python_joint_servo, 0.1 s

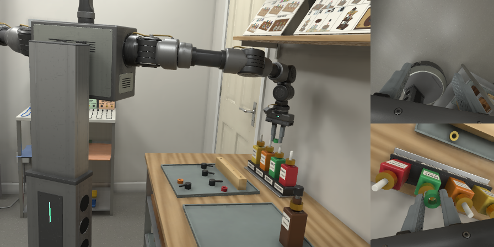R joints 86 76 -100 53 -79 8 93, 379 -751 215, 0 1 -100, 45 90 1, 25. L joints 102 69 -115 109 -76 -1 -6, 427 483 235, 0 0 -100, 70 -72 0, 68. Torso joints 871. Base. Camera -1164 -762 598, 94 26 -22, 29 -96 7
right.servo_j([1.504, 1.335, -1.746, 0.918, -1.373, 0.145, 1.629])
right.gripper.move(0.025)
left.servo_j([1.778, 1.201, -2.001, 1.903, -1.320, -0.009, -0.111])
left.gripper.move(0.068)
torso.move(0.871)
base.move(0.000, 0.000, 0.000)

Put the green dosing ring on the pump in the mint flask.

right.servo_j([1.605, 1.259, -1.905, 0.735, -1.375, 0.232, 1.563])
right.gripper.move(0.000)
left.servo_j([1.782, 1.203, -2.000, 1.907, -1.324, -0.008, -0.109])
torso.move(0.870)
